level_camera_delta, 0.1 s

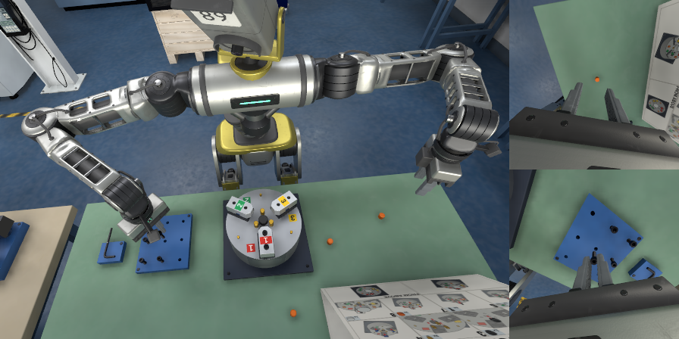R -308 671 280, 0 100 0, -61 0 -79, 12. L 392 576 356, 0 100 0, -28 0 -96, 42. Base. Camera 757, -5 81 58, 100 6 0

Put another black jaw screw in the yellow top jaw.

R523471503500472500488 L500500500500500500500 B500500500
